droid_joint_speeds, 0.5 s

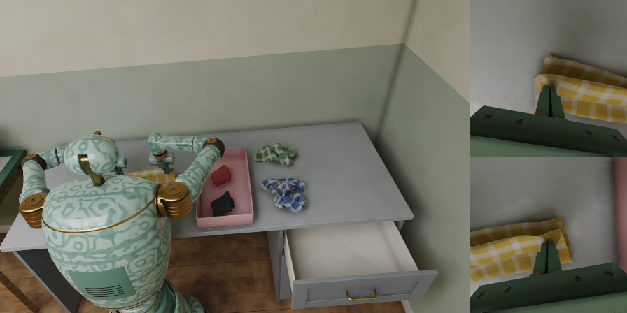R joints 100 30 -95 101 109 -98 103, 529 -105 65, 14 1 -99, -1 -100 -1, 2. L joints 99 33 -94 103 109 -98 101, 528 125 65, 13 -1 -99, -1 -100 1, 2. Torso joints 232. Base. Camera -678 -474 1179, 75 1 -66, -4 -100 -7

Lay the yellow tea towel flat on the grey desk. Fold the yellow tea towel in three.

[0.14, -0.08, 0.00, -0.20, 0.52, -0.20, -0.07, 0.98, 0.15, -0.09, -0.01, -0.23, 0.53, -0.21, -0.10, 0.98, 0.000, 0.000, 0.000, 0.000]
